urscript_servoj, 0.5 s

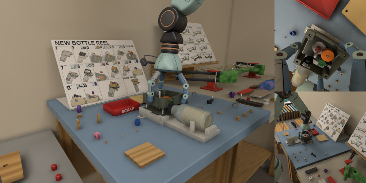R joints -21 20 116 8 36 104, 383 187 65, -2 13 -99, 0 -99 -13, 113, tips 0 -65 147, 57 33 147, -55 32 147. Torso joints 283. Base. Camera -22 610 243, 77 -58 -26, -60 -80 -1
servoj([-0.3684, 0.3424, 2.0313, 0.1430, 0.6241, 1.8229])
rq_move(52)
set_thumb([0.000, -0.065, 0.147])
set_index([0.057, 0.033, 0.147])
set_middle([-0.055, 0.032, 0.147])
set_torso([0.283])
set_base([0.000, 0.000, 0.0000])

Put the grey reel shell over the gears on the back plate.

servoj([-0.3523, 0.3396, 2.0439, 0.1883, 0.6082, 1.7681])
rq_move(79)
set_thumb([0.000, -0.059, 0.148])
set_index([0.039, 0.027, 0.148])
set_middle([-0.036, 0.026, 0.147])
